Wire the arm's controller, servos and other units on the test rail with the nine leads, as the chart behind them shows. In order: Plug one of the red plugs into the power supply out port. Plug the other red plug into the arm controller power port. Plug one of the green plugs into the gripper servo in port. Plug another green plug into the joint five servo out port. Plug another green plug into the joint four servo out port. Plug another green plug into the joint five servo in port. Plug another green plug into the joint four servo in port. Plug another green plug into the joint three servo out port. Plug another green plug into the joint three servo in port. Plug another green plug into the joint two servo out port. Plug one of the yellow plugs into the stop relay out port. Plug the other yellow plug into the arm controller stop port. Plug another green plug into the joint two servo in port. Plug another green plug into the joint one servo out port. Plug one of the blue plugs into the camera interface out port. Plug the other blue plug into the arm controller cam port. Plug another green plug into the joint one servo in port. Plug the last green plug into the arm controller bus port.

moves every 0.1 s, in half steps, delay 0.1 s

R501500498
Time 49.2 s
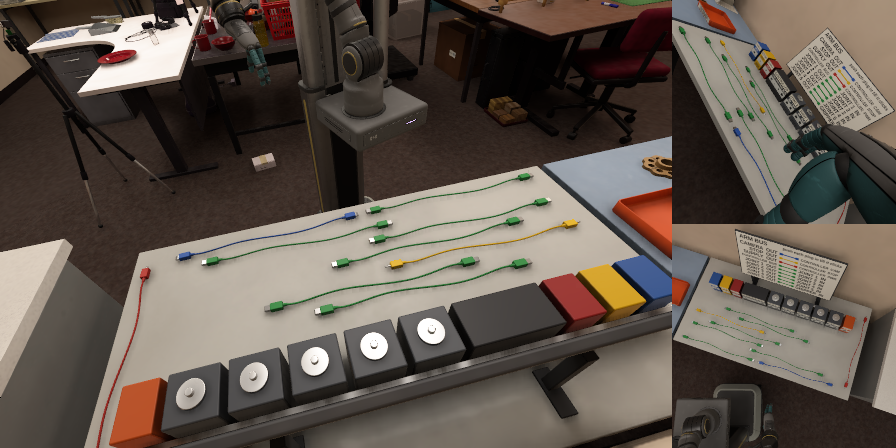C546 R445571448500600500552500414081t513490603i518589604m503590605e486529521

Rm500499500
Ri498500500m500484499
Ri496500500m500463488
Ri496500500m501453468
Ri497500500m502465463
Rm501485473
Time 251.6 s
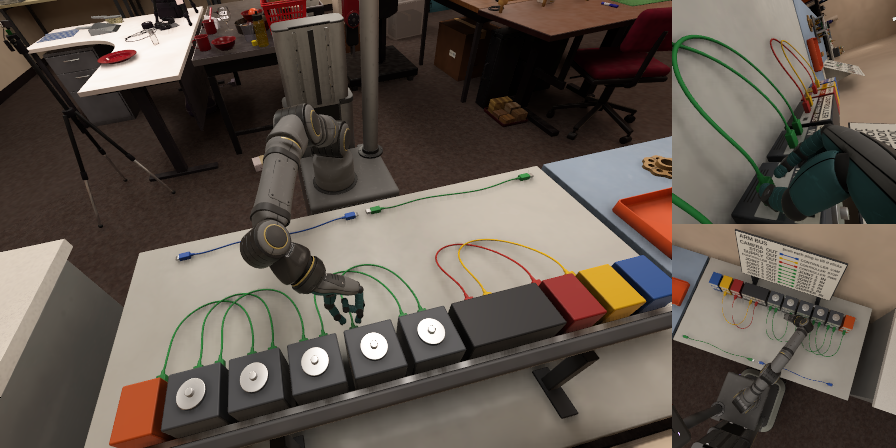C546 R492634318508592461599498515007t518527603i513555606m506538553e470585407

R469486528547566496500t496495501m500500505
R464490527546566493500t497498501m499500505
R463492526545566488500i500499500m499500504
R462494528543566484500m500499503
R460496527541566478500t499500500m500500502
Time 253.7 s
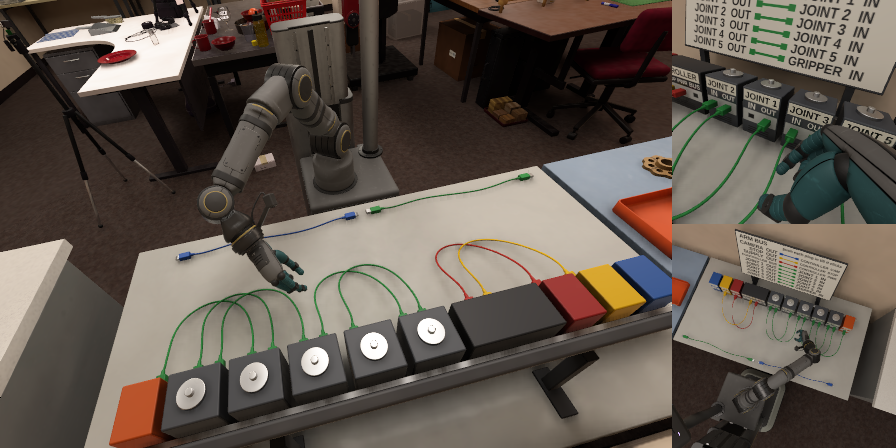C546 R469631339556582514524500403015t513520604i513559606m505536562e466571425

B467518500
B457523500
B449527500
B445530500
B442531500
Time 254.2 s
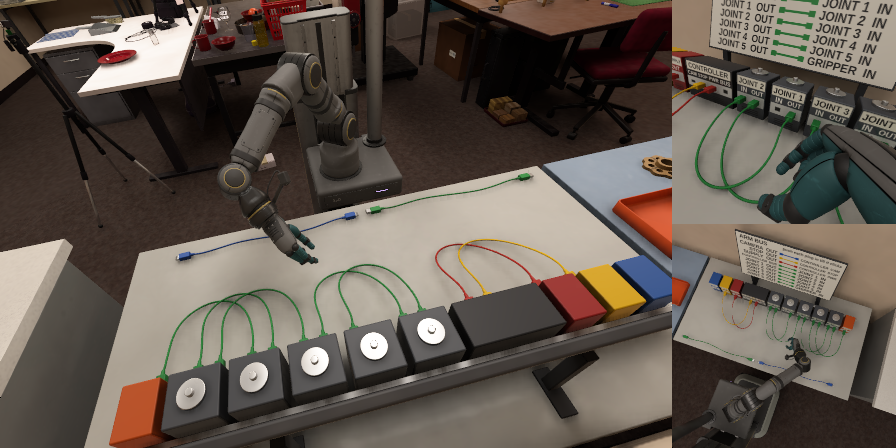C546 R474631355556582514524500403015t513520604i513559606m505536562e472571445

B443531500
B445529500
B451526499
B459522499
B469517500
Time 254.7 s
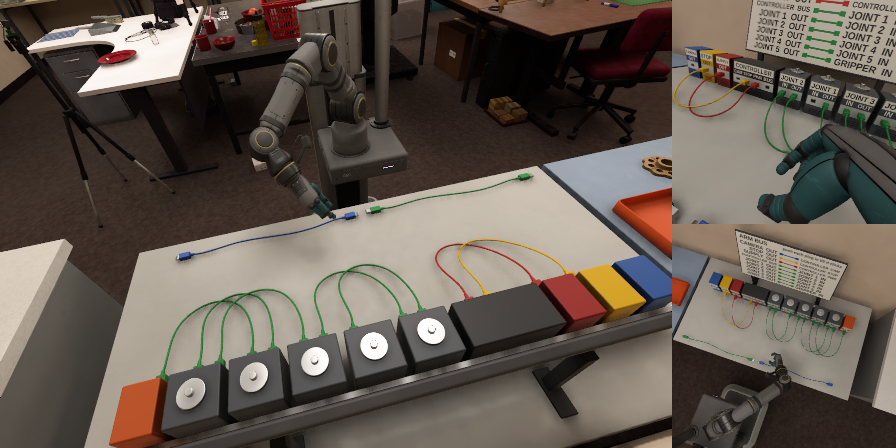C546 R484631390556582513524499403015t513520604i513559606m505536562e481571476

B479511500
hold
hold
hold
hold
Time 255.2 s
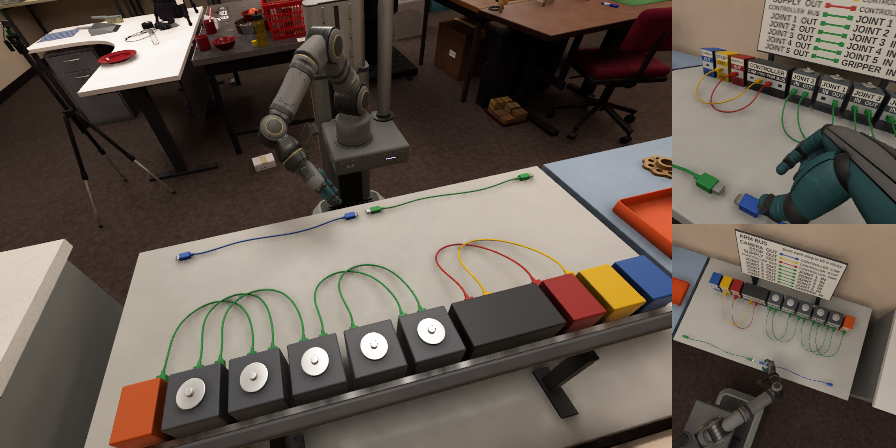C546 R487631400556582513524499403015t513520604i513559606m505536562e484571486

hold
R507524500
R515550498
R524574499
R526582500
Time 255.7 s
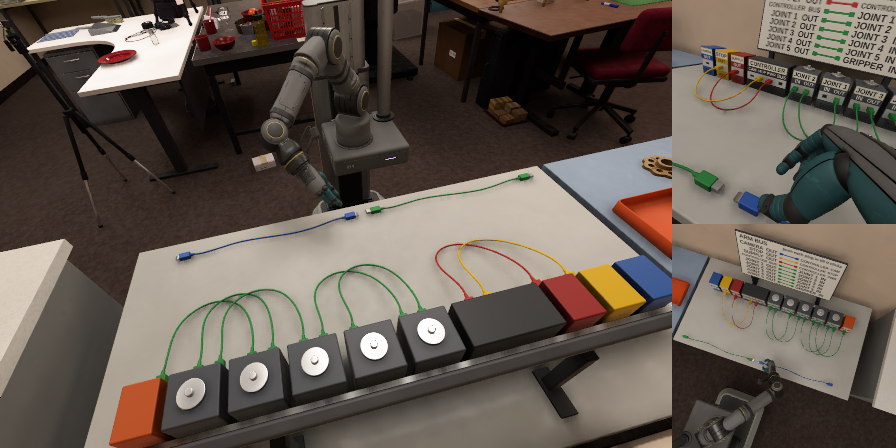C546 R488634400556582513524499403015t513520604i513559606m505536562e483571485

R523574500
R517558499
R510534499
R504516500
hold
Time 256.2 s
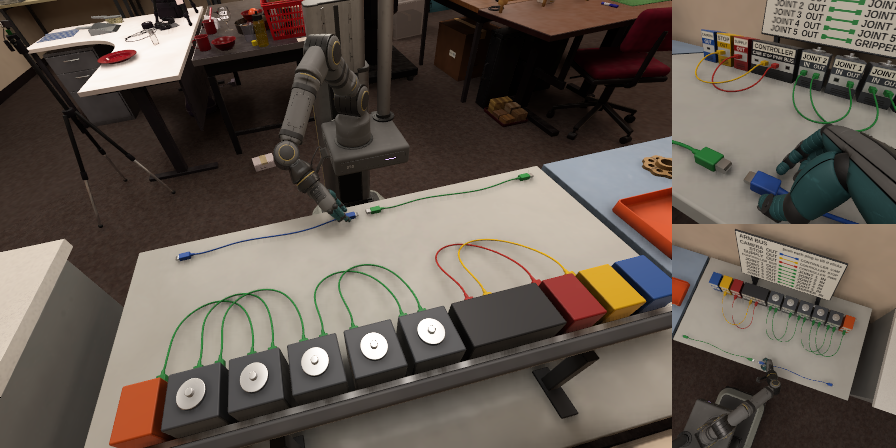C546 R492648400556582513524500403015t513520604i513559606m505536562e482574482

hold
hold
R501502498t500502500i500495499
Rt500504500i500493499
Rt500504500i500494500
Rt499504500i500496500
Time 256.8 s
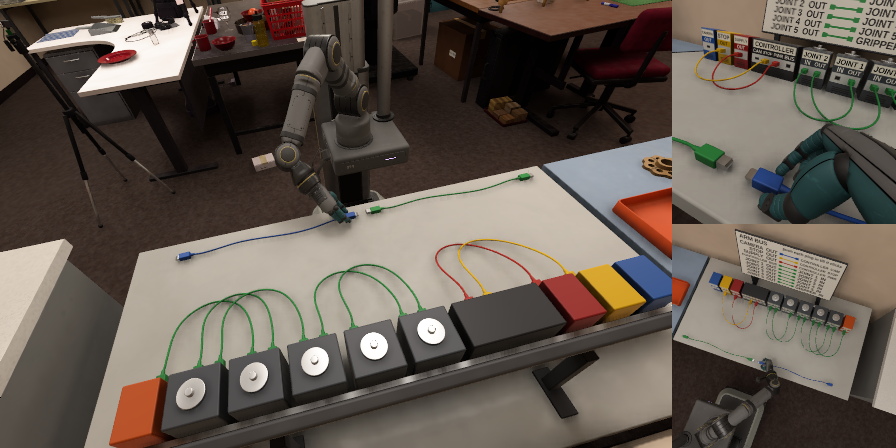C546 R492649400556582513524500403011t513522604i513555605m505536562e482574482

Rt499504500i500495500
R500498500i501494500
R500482500t499502499i500498499
R500462500t500506498i501494498m500500499
R500438500i501495498m500500497
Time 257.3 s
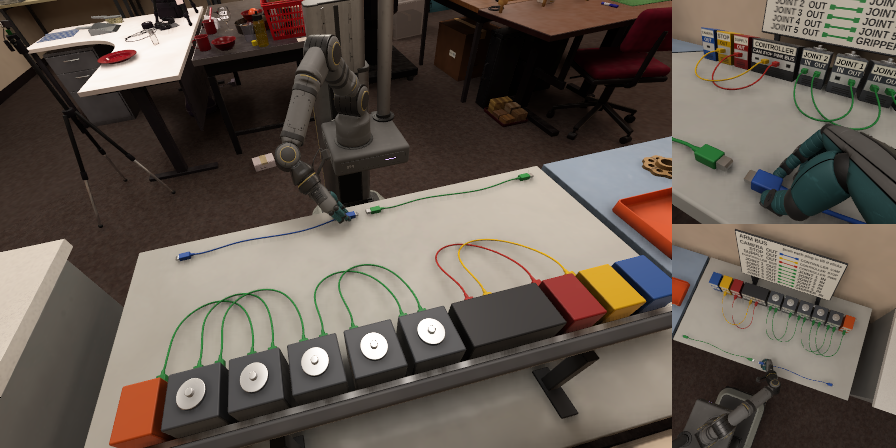C546 R492649400556582513524500403007t513524605i513551606m505536562e482574482

R500422500t501505499i501496499
R500420500m500500497
R500426500t501504499m500500497
R500452500
hold
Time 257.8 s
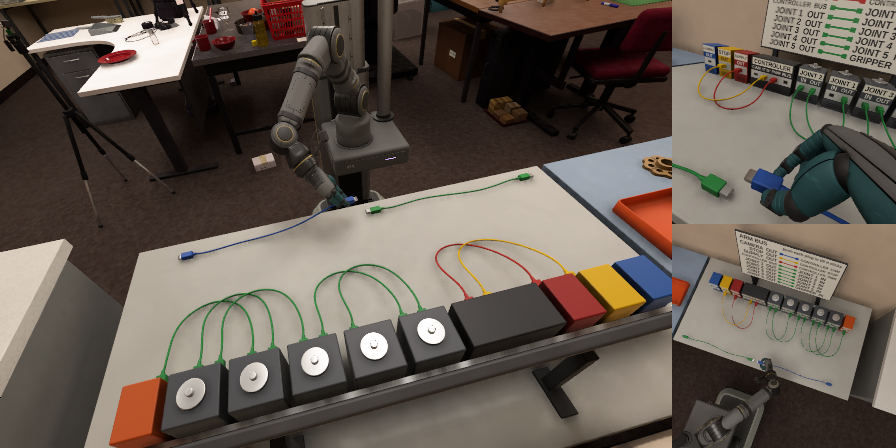C546 R492634400556582513524499403006t513525604i513551606m505537558e485570486

R500492500
hold
hold
hold
B502502500
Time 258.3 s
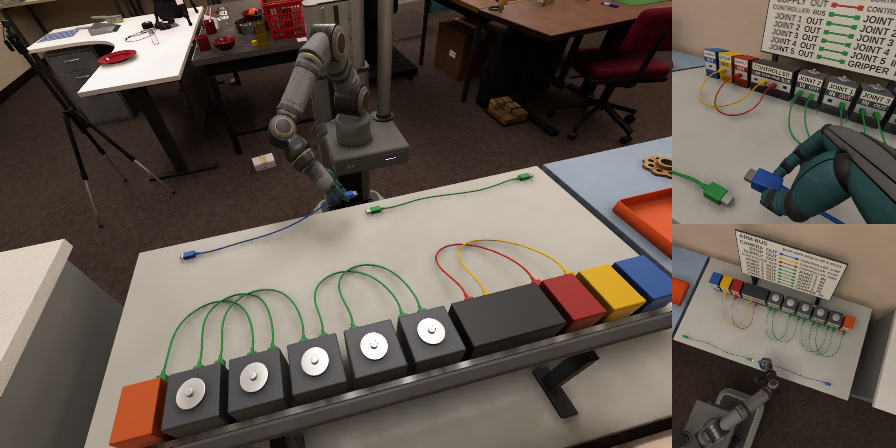C546 R492631400556582513524500403006t513525604i513551606m505537557e486569487

B508507500
B518515500
B527523500
B535530500
B542535501
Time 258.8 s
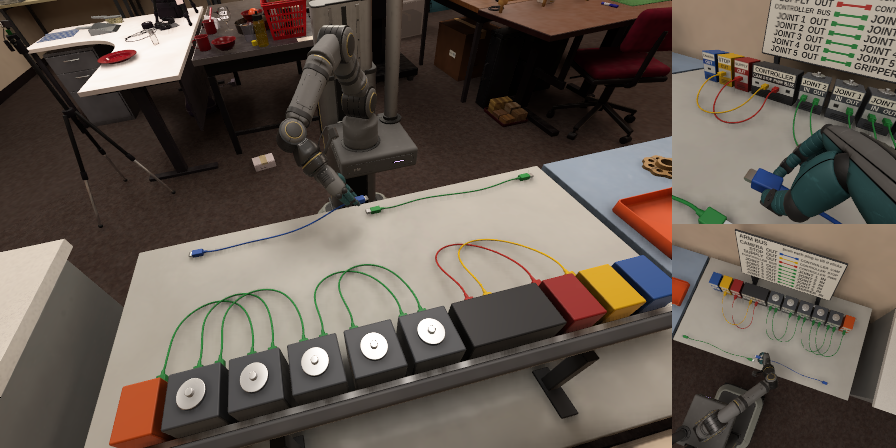C546 R501631393556582513524499403006t513525604i513551606m505537557e492569482

B547539501
B550542501
B552543500
B551543500
B548541500
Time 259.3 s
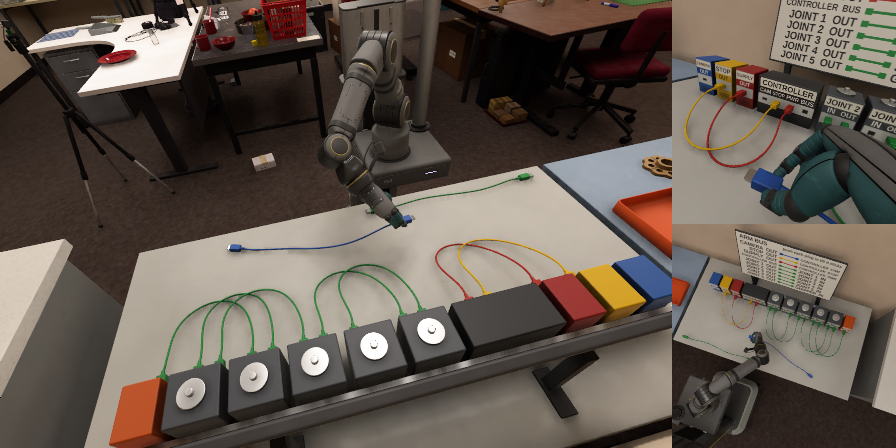C546 R527631373556582513524500403006t513525604i513551606m505537557e518569462

B544537501
B538531501
B530525500
B521518500
B512510500
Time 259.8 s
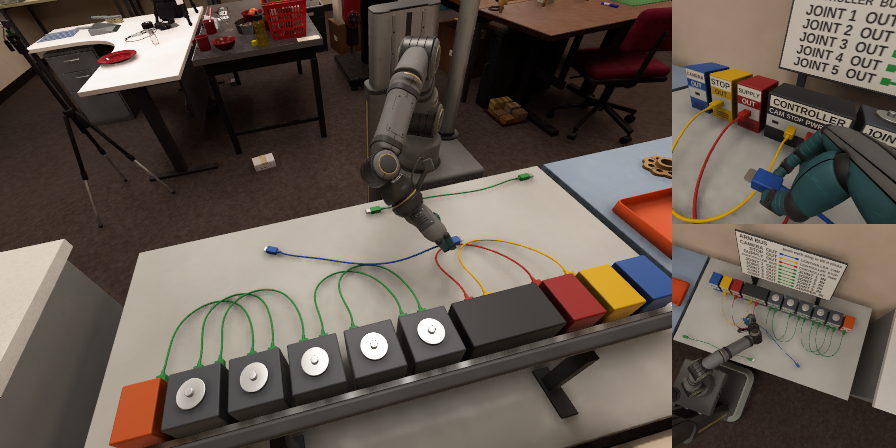C546 R548631357556582514524500403006t513525604i513551606m505537557e540569445

hold
hold
Rt502504499m500500499
hold
hold
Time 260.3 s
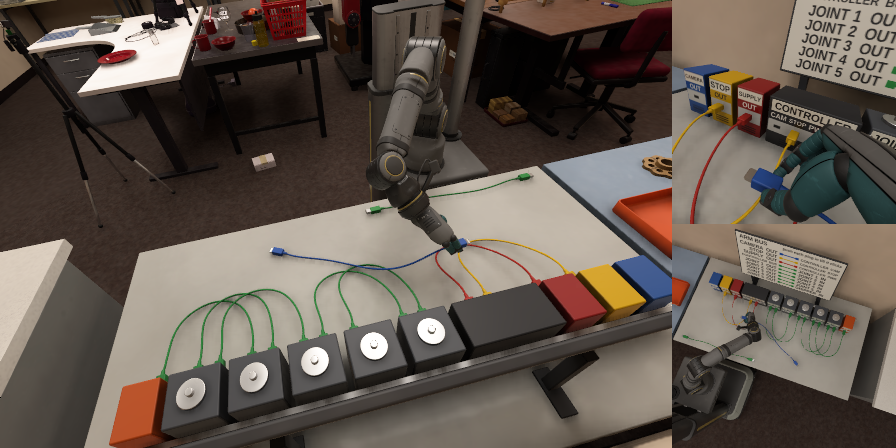C546 R550631356556582514524500403006t514525604i513551606m505537557e543569443

hold
R526498500500524500500
R556498501500548500500
R591496504500566500500
R610498509500570500500t499505499
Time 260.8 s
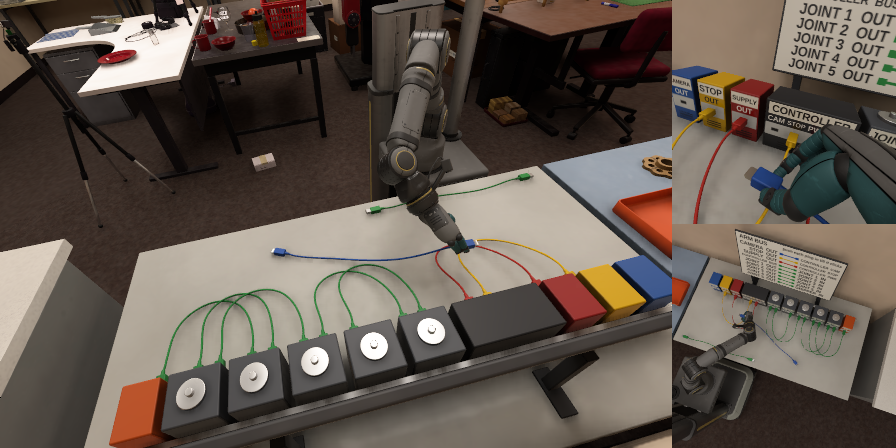C546 R553631355557582507514500401006t515525604i513551606m505537556e546567446

R612498508500566500500t499506499i500494498
R608500508502560501500t500507498i501493497m500501499
R593498505502552501500t501508498i501492497m500501498
R574496501499542502500t501510497i501491497
R558496501497532501500m500500498
